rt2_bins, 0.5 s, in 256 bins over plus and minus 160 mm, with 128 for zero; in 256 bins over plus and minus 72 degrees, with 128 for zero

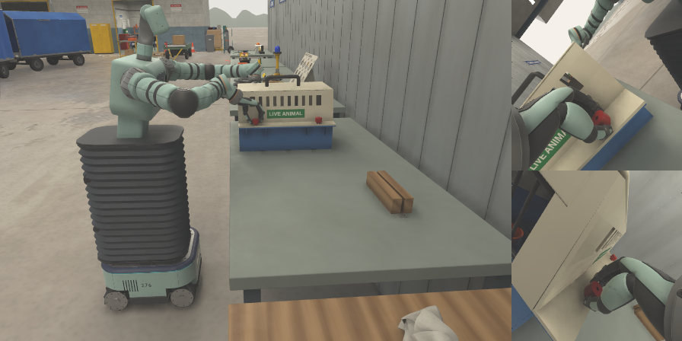R 530 -163 144, 22 5 -97, 96 18 23, 21, tips 11 23 104, 18 57 105, 3 57 106. L 535 172 144, -2 -23 -97, 6 97 -24, 21, tips 15 -21 104, 19 -56 106, 3 -55 106. Base. Camera 460 -1630 507, 4 93 -37, 100 -5 -2

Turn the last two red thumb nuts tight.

0 128 128 128 128 128 126 234 128 128 128 128 128 128 128 128 128 127 128 128 127 128 126 234 128 128 128 128 128 128 128 128 128 128 128 128
